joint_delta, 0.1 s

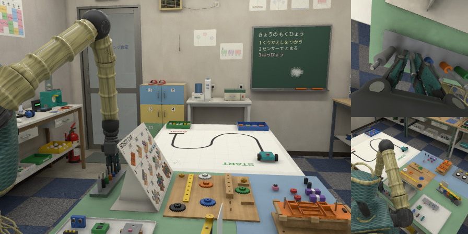R joints 128 -8 22 113 -40 -20 105, 616 11 778, 0 0 -100, -73 -68 0, 16. Torso joints 612. Base. Camera -64 -1298 1309, 63 76 -18, 77 -64 -1

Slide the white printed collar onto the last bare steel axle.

R500500500501500501500511 B500500500
